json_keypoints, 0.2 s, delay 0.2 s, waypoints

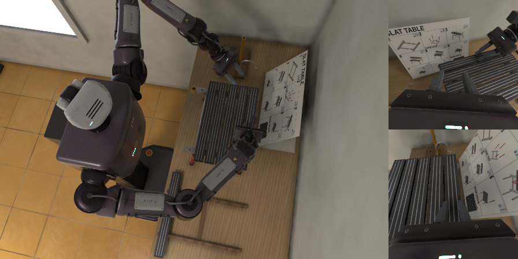R 537 229 210, 1 67 -74, 100 0 1, 24. L 453 400 318, 65 -28 -70, -39 -92 1, 45. Base. Camera 472 -256 1541, -12 30 -95, 98 20 -6
{"right": {"points": [536.0, 148.4, 299.5, 514.7, 228.6, 210.0, 558.7, 228.5, 210.3]}, "left": {"points": [374.4, 433.7, 402.6, 440.2, 370.5, 318.2, 465.2, 430.1, 317.8]}, "base": [0.0, 0.0, 0.000]}

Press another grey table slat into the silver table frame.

{"right": {"points": [535.2, 147.9, 293.6, 514.0, 228.0, 204.0, 558.0, 227.8, 204.3]}, "left": {"points": [374.4, 433.1, 402.8, 440.0, 369.5, 318.4, 465.3, 430.0, 318.0]}, "base": [0.2, -0.2, 0.000]}
